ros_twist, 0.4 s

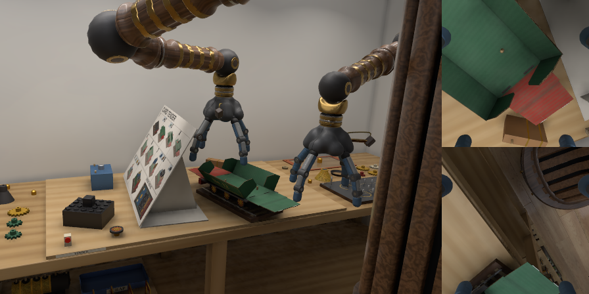R 351 -64 114, 0 0 -100, -26 97 0, 195, tips 0 -107 179, 107 0 179, 0 107 179, -107 0 179. L 631 128 158, 0 0 -100, -25 97 0, 195, tips 0 109 179, 109 0 179, 0 -109 179, -109 0 179. Base. Camera -449 611 479, 88 -39 -25, -40 -92 5

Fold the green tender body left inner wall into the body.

right_twist: {linear: {x: 0.000, y: 0.000, z: 0.000}, angular: {x: 0.00, y: 0.00, z: 0.00}}
right_gripper: {position: 0.195}
right_thumb: {thumb_x: 0.000, thumb_y: 0.000, thumb_z: 0.000}
right_index: {index_x: 0.000, index_y: 0.000, index_z: 0.000}
right_middle: {middle_x: 0.000, middle_y: 0.000, middle_z: 0.000}
right_ring: {ring_x: 0.000, ring_y: 0.000, ring_z: 0.000}
left_twist: {linear: {x: 0.000, y: 0.001, z: -0.083}, angular: {x: 0.00, y: 0.00, z: 0.00}}
left_gripper: {position: 0.195}
left_thumb: {thumb_x: 0.000, thumb_y: -0.010, thumb_z: 0.000}
left_index: {index_x: -0.005, index_y: 0.000, index_z: 0.000}
left_middle: {middle_x: 0.000, middle_y: 0.005, middle_z: 0.000}
left_ring: {ring_x: 0.005, ring_y: 0.000, ring_z: 0.000}
cmd_vel: {linear: {x: 0.000, y: 0.000}, angular: {z: 0.000}}
